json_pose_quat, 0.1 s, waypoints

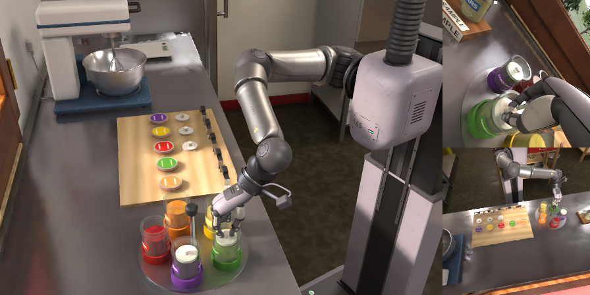R 565 57 956, 0 0 -100, 94 -34 0, 1, tips 13 30 104, 13 51 105, 6 38 53, -8 36 47. Base. Camera 964 690 1658, -44 -72 -55, -85 52 0
{"arm": {"position": [0.565, 0.057, 0.956], "rotation": [0.001, -0.818, -0.576, -0.003], "gripper": 0.001, "thumb": [0.013, 0.030, 0.104], "index": [0.013, 0.051, 0.105], "middle": [0.006, 0.038, 0.053], "ring": [-0.008, 0.036, 0.047]}, "base": [0.000, 0.000, 0.000]}

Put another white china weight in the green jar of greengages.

{"arm": {"position": [0.566, 0.057, 0.956], "rotation": [0.002, -0.817, -0.576, -0.002], "gripper": 0.000, "thumb": [0.014, 0.038, 0.101], "index": [0.014, 0.042, 0.102], "ring": [-0.008, 0.035, 0.047]}, "base": [-0.001, 0.000, -0.001]}
